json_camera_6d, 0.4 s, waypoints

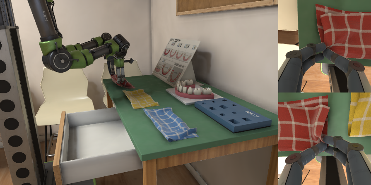R -112 -69 1277, 3 94 34, 30 31 -90, 0, tips 0 -4 141, 12 6 144, -12 6 144. L -184 -134 1495, 11 95 28, 29 24 -93, 0, tips 0 6 142, 12 -6 144, -12 -8 145. Base. Camera 1147, -4 -95 -30
{"right": {"position": [-0.112, -0.069, 1.277], "rotation": [0.954, -0.125, 0.271, 0.297, 0.312, -0.902], "gripper": 0.000, "thumb": [0.000, -0.004, 0.141], "index": [0.012, 0.006, 0.144], "middle": [-0.012, 0.006, 0.144]}, "left": {"position": [-0.184, -0.134, 1.495], "rotation": [0.950, -0.187, 0.252, 0.293, 0.242, -0.925], "gripper": 0.000, "thumb": [0.000, 0.006, 0.142], "index": [0.012, -0.006, 0.144], "middle": [-0.012, -0.008, 0.145]}, "base": [0.000, 0.000, 0.000]}

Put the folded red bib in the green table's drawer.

{"right": {"position": [-0.145, -0.137, 1.225], "rotation": [0.940, -0.254, 0.229, 0.296, 0.270, -0.916], "gripper": 0.000, "thumb": [0.000, 0.007, 0.135], "index": [0.012, -0.004, 0.139], "middle": [-0.012, -0.005, 0.139]}, "left": {"position": [-0.215, -0.202, 1.445], "rotation": [0.935, -0.281, 0.215, 0.293, 0.275, -0.916], "gripper": 0.000, "thumb": [0.000, -0.008, 0.135], "index": [0.012, 0.005, 0.139], "middle": [-0.012, 0.005, 0.139]}, "base": [0.000, 0.000, 0.000]}
